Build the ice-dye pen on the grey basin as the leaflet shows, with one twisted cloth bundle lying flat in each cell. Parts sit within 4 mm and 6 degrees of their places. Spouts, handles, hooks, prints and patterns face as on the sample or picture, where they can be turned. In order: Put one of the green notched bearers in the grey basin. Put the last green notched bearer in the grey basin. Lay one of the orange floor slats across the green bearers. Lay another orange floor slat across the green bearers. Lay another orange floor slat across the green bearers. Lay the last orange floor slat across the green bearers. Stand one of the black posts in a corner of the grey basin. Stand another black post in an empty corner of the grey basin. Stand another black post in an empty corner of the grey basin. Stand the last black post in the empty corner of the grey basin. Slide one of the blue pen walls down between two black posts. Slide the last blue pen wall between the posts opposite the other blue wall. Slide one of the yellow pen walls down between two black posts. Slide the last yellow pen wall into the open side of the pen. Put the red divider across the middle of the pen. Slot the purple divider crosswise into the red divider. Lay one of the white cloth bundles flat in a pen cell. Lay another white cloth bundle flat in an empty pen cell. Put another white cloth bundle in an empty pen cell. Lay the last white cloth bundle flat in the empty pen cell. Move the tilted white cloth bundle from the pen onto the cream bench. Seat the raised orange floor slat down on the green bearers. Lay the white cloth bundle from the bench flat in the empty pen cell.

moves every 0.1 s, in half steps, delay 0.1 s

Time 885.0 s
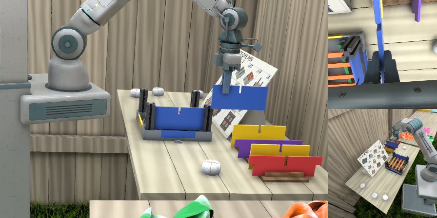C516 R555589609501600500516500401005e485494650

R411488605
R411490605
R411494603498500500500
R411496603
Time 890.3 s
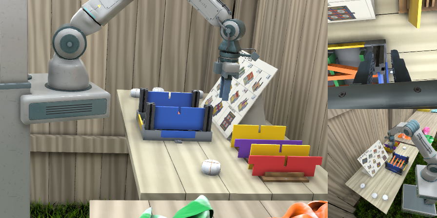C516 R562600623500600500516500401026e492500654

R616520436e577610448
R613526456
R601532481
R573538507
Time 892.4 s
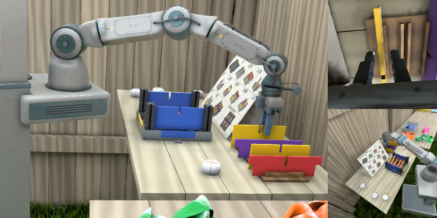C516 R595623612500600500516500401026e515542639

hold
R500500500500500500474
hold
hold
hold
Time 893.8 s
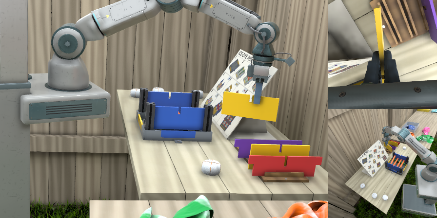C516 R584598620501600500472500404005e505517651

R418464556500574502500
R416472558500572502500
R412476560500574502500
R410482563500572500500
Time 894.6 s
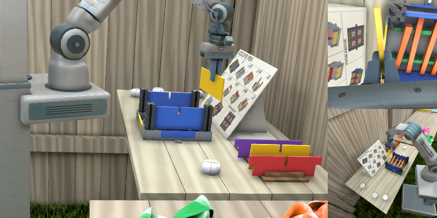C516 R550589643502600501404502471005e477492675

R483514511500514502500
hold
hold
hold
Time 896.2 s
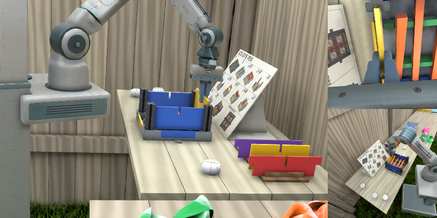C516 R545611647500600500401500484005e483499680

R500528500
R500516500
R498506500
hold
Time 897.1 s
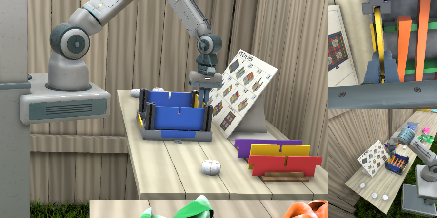C516 R545616647501600500401501484007e486502680

hold
R500484500
R500460500
R505434490502506500500
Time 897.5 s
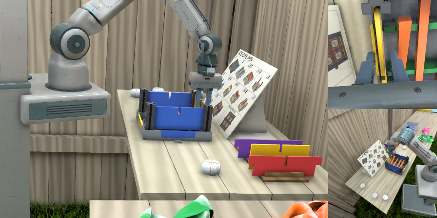C516 R545616647500600500401500484022e486502680

R514420471502518500500
R532430442504534502504
R548452412506550502500
R560476389508560499500e561540452
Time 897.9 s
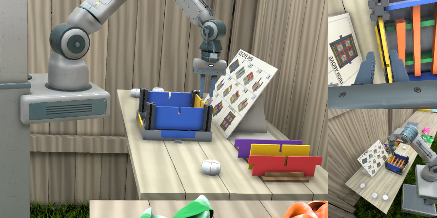C516 R547602641501600502400501496026e482497677

R564492379508566497500
R564502379508568497500
R566508379508570495500
R566514379508572493500
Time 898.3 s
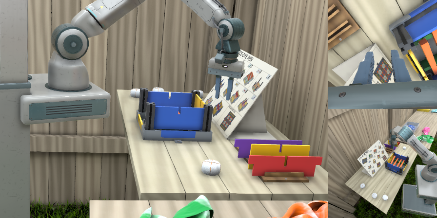C516 R560599619503600507408500539026e495506666

R566516381508572493500
R566518381507572491500
R566522379505570492500
R564526379503566492500e536582409
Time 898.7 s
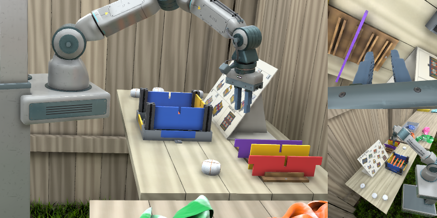C516 R573602595511599509437500578026e506519649

R562530383501562492500
R555532398501550492500
R544530419499536492500
R529522450500522494500
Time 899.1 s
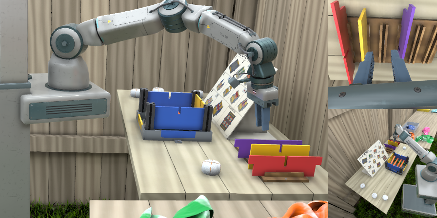C516 R584608572518598505474499597026e512536630

R515510479
hold
hold
hold
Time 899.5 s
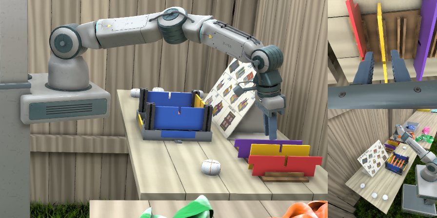C516 R588610565521598504484500599026e512542622

R502500502500500500500
hold
R500510500
R498524500
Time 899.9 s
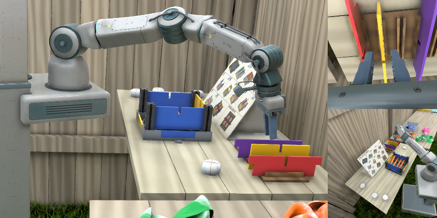C516 R588610565521598504484500599026e512542622

R498538500
R498542502
R498542500
R500538500
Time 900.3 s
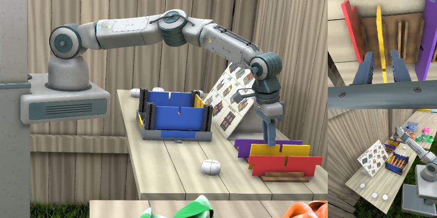C516 R588617565521598504484500599026e513544623

R500530500
hold
hold
hold
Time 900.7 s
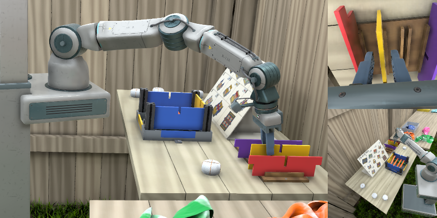C516 R588623565521598503484500599026e513547622

R500500500
R500500500500500500474
hold
hold
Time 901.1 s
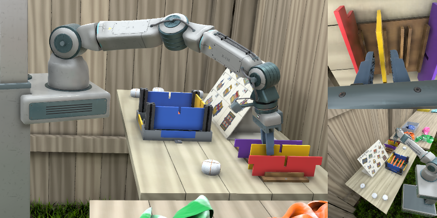C516 R588623565521598503484500599009e513547622

hold
R500496502
R500472502
R500444500
R496410502500498500500e492460507
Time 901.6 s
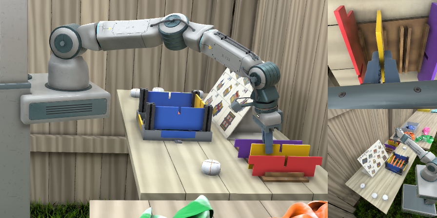C516 R588621565521598503484500599006e513546623

R488394507500494500500
R464394529500480500500
R434410553500466500500
R407432575500454500500
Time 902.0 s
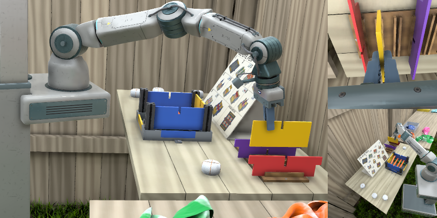C516 R585602567521598504479500598006e511535626

R394450584500448502500e454390589
R388464586500444502500e446400582
R388474586500444502500
R386480586500442502500
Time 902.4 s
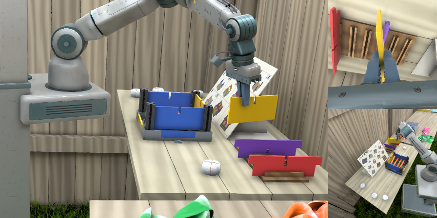C516 R566591583518598510448501585006e502513643

R384482586500440502500
R384486586500438502500
R384490588500438500500
R384492588500440500500
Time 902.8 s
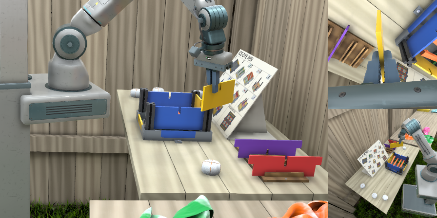C516 R543587600512598516418501558006e486495653

R384494586500440502500e399434523
R384498584500442502500e395442515
R384502584500444502500
R386506582500448502500
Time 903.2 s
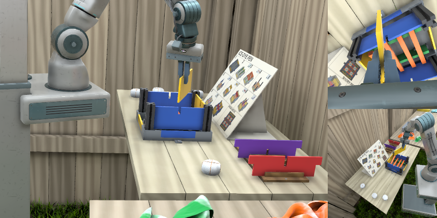C516 R521586617505598519402501521006e466481658

R391512578500454500500
R414524562500464500500
R441528542500476500500
R471520522500488502500
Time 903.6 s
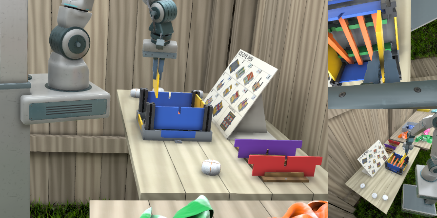C516 R500589632499598520401501490006e444473653

R491508509
hold
hold
R498508498
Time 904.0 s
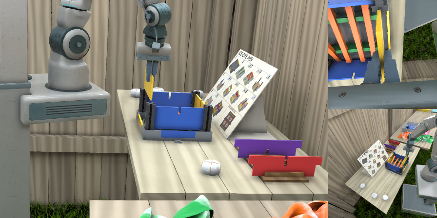C516 R496592635497598520401501484006e442472652

R498518498
R498528498
R500534500
R500546500
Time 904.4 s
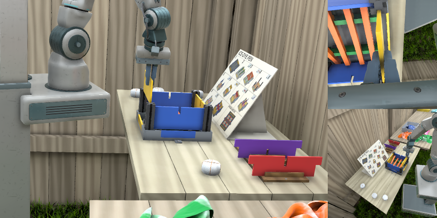C516 R496596634497598520401500484006e446473654

R500556500
R500562500
R500560500
R500554500
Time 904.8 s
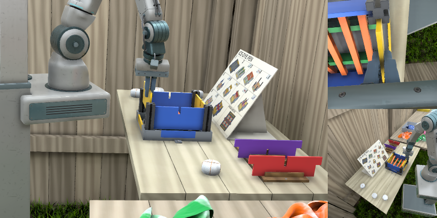C516 R496607634497598519401500484006e458478658

R500546500
R500532500
R500522500
R500510500502500500500
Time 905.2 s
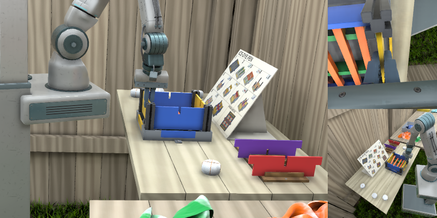C516 R496616634497598519401500484006e468483659

hold
hold
R500504500500500500516
hold
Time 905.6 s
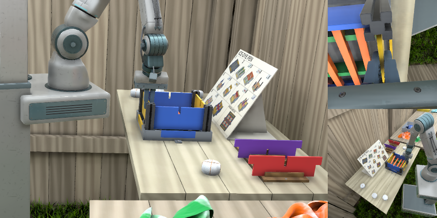C516 R496616634497598520401501484006e469483658

hold
hold
R500494500
R500474500
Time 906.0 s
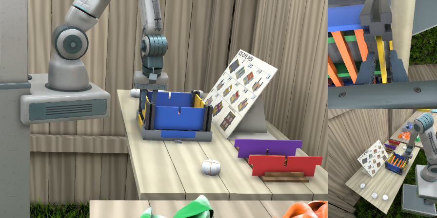C516 R496617634497598520401501484022e470484658

R502448500
R502426500
R504418496e419464496
R521432478498492500500
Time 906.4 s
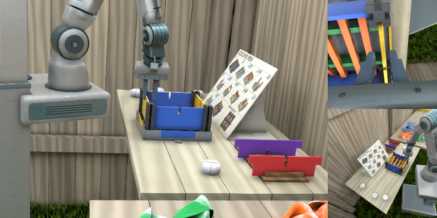C516 R496606634498598520401501484022e461479658

R543454457496482498504
R569478431492470499500
R586490416490460499500
R596500407490452497500
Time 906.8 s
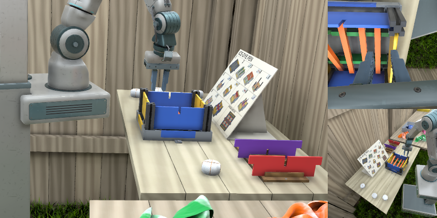C516 R506597624496599516405501470026e458478658

R597506405490450495500
R595510403487448491500
R598512405487446489500
R598514407489442489500
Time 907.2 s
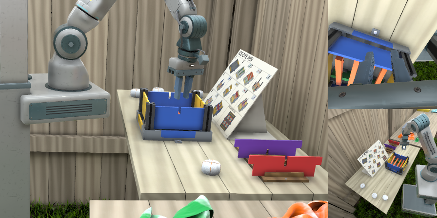C516 R525598606496600506421500439026e476487654

R599514405491442489500e563552449
R599516405491442487500
R600516407491444485500
R600520409493444482500
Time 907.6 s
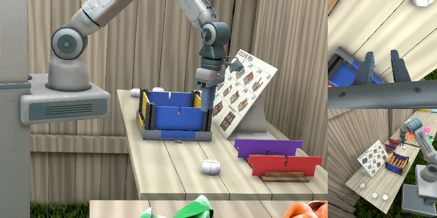C516 R544601587502600499451500413026e489497644

R600520409495444482500
R600524411497446484500
R598528413497448484500
R596534415499452484500
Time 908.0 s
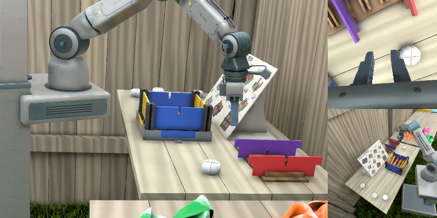C516 R564605569512599499486500401026e497510627

R589536422501458486500
R570538439501468490500
R547538459499478492500
R525524482
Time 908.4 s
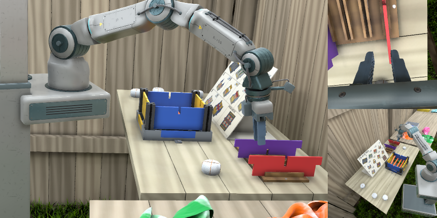C516 R579613554519598503513501401026e503530608

R510508493
R504498500
hold
hold
hold
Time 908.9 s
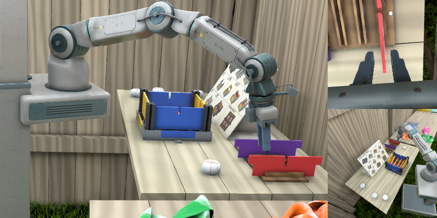C516 R581615553520598503516500401026e503537605

hold
R500500502
hold
hold
R500498500
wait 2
R500516500
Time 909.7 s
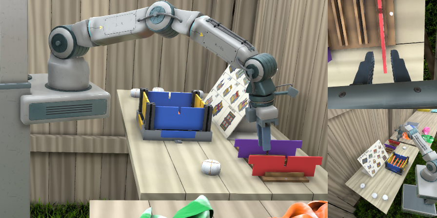C516 R581615553520598503516500401026e503536605

R500532498
R500542498
R500540498
R500538500
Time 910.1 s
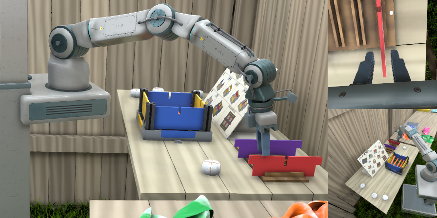C516 R581620553520598503516500401026e504539605

R498536500
R498522500
R500508500
hold
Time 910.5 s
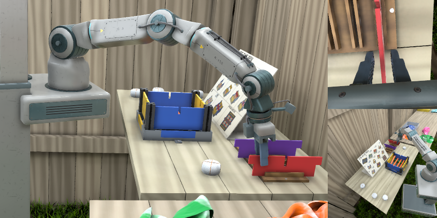C516 R581626553520598503516500401026e505542604

hold
hold
R500498500500500500474
hold
hold
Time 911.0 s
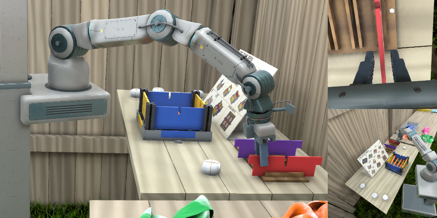C516 R582626553520598503516500401014e505543604

hold
R498486500
R498458500
R496426506500502498500e495452518
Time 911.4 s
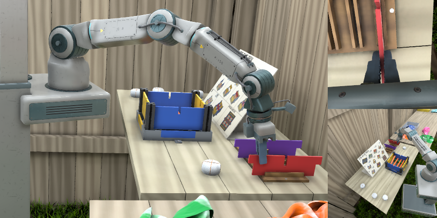C516 R581625553520598503516500401005e504542604

R491402519500508498500
R477400546500518500500
R457410575500528502500
R441428600500538502500
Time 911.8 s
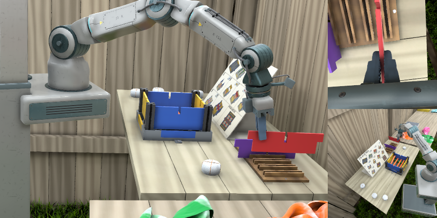C516 R578607558521598501508500400005e502528610

R436442613500544502500
R432456617500546502500
R430464617502548502500
R430470619500548500500
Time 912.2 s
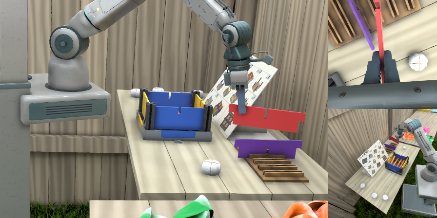C516 R566596580520598495478500402005e494504632

R430474619500550502500e440438611
R430478621500552502500e438450609
R428482621500552502500e433458603
R428484621500552500500e429464597
